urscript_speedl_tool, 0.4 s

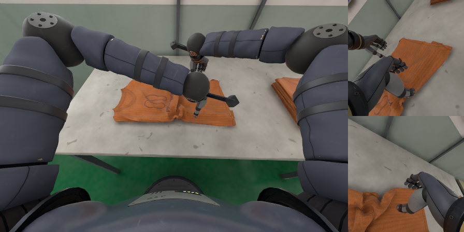R 113 396 562, 0 100 0, 42 0 91, 63, tips 15 8 125, 21 85 125, 4 86 125, -13 86 122, -28 88 110. L 109 397 319, -1 100 0, -42 -1 -91, 63, tips 15 -8 124, 21 -85 125, 4 -86 125, -13 -86 122, -27 -87 110. Base. Head 0 55. Camera 492, 0 82 57, 100 0 0

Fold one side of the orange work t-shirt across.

speedl(in_tool([-0.084, 0.045, 0.000, 0.02, 0.00, 0.44]), a=5) # right
rq_move(89) # right
set_thumb([0.000, 0.000, 0.000]) # right
set_index([0.000, 0.000, 0.000]) # right
set_middle([0.000, 0.000, 0.000]) # right
set_ring([0.000, 0.000, 0.000]) # right
set_little([0.000, 0.000, 0.000]) # right
speedl(in_tool([0.085, -0.061, -0.002, 0.00, 0.00, 0.44]), a=5) # left
rq_move(90) # left
set_thumb([0.000, 0.000, 0.000]) # left
set_index([0.000, 0.000, 0.000]) # left
set_middle([0.000, 0.000, 0.000]) # left
set_ring([0.000, 0.000, 0.000]) # left
set_little([0.000, 0.000, 0.000]) # left
set_base([0.000, 0.000, 0.000])
set_head([0.00, 0.00])
